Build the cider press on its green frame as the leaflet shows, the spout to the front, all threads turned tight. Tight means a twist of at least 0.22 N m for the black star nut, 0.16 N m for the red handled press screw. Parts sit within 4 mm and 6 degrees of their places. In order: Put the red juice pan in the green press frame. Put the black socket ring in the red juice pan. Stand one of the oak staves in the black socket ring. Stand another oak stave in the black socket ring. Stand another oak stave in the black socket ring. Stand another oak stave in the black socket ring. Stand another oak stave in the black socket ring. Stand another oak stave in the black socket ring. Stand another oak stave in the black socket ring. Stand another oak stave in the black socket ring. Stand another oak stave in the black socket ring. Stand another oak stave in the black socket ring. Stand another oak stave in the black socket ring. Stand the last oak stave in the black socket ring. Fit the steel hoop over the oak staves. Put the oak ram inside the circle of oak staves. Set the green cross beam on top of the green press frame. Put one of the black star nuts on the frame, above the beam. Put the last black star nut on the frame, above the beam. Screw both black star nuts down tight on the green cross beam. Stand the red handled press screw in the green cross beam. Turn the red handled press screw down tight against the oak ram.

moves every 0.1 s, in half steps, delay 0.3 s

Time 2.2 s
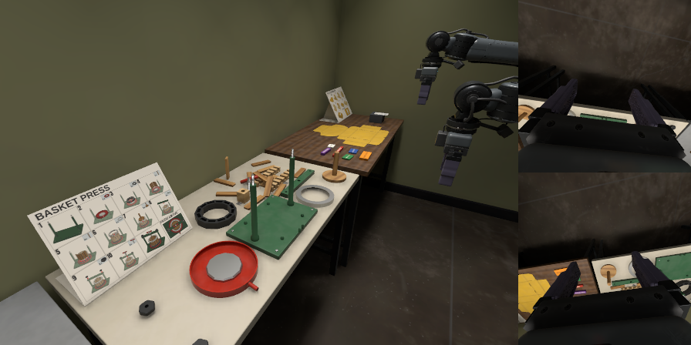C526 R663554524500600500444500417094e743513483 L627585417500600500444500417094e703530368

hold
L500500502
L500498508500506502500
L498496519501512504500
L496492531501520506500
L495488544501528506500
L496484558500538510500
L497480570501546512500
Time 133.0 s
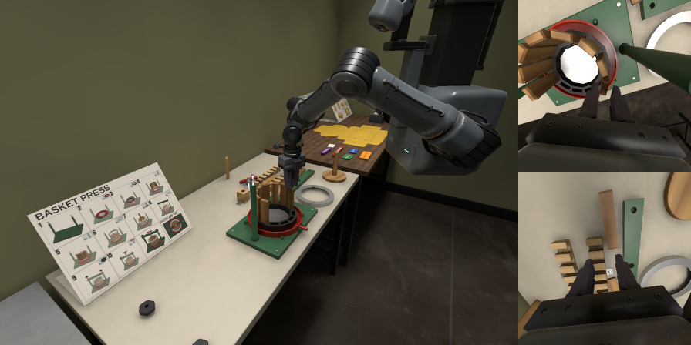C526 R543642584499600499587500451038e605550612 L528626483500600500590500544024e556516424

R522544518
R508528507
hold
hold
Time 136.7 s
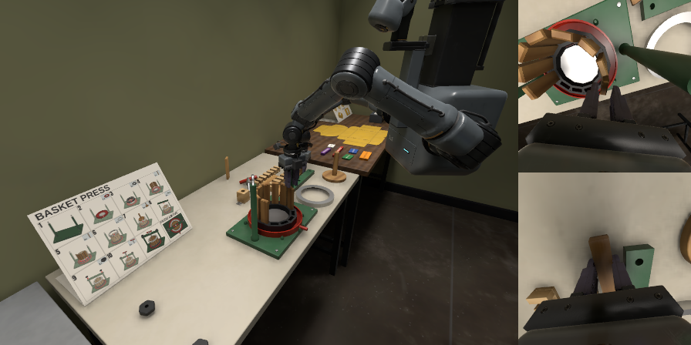C526 R555663594500600500587500450028e615559616 L528624483500600501589500546024e557515423

R497432409472478492500 L506426501513466501500
R496432407470476494500 L506426501512466499500
R499432408470476494500e476478491 L509426502510466500500
R499432408470478494500e473476489 L507426503510466500500e523474466
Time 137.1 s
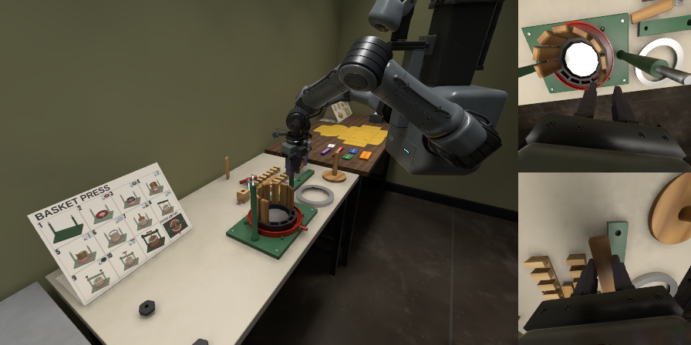C526 R555647582505599488591491460028e616556616 L529611484497600507577497564030e559510415

R496430407471478496500 L507426503512466497500e523474466
R496430407469478498500 L506426501514466497500
R496432407467478499500 L507426503514466497500
R497432409467480499500 L507426503513466495500
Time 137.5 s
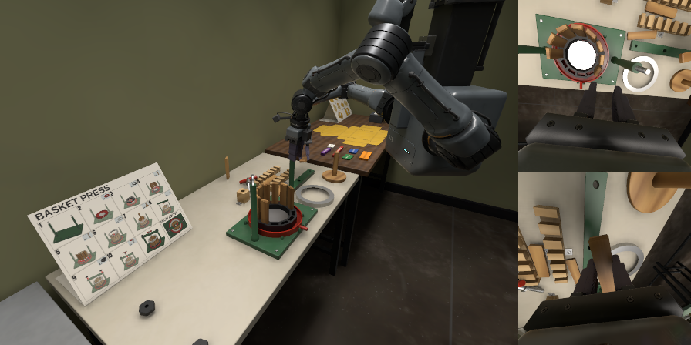C526 R554632562512594469596481479028e611552614 L530594484494599515557491582030e564504406

R497430409467480501500 L509426502513466495500
R497428409468482503500 L511430502513468495500
R497428409468482503500 L515436501513468493500
R497428409466482503500e477490489 L521440502513468493500
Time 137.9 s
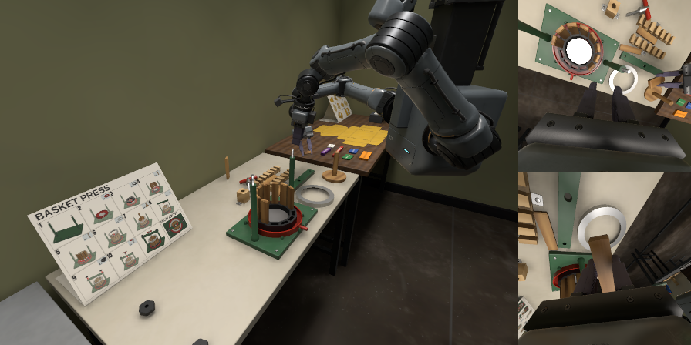C526 R553617542519585451597477499028e606549612 L532577484491597523534481592030e568501398

R497430411466484505500 L527446500513468493500
R497428411466486505500 L535456501515468493500e518494470
R497428411464486506500 L545468499515468493500
R496432415466488505500 L557480498514468491500
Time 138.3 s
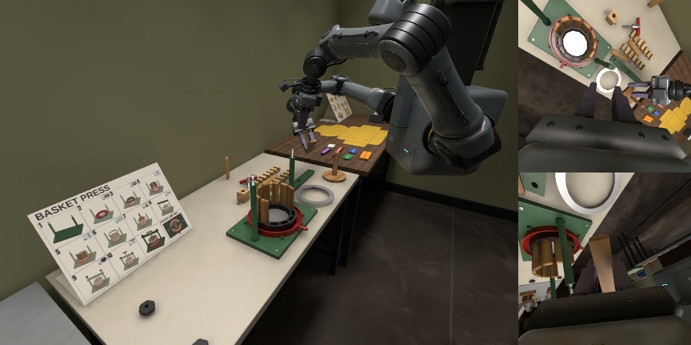C526 R553601522526572435597482518028e600547609 L535563485489595531509470595030e571499392

R496438425469490507500 L563490499514470491500
R496450442475492505500 L559498498512474491500
R498466460482496504500 L549500498511480494500
R498484480 L526500498505488497500
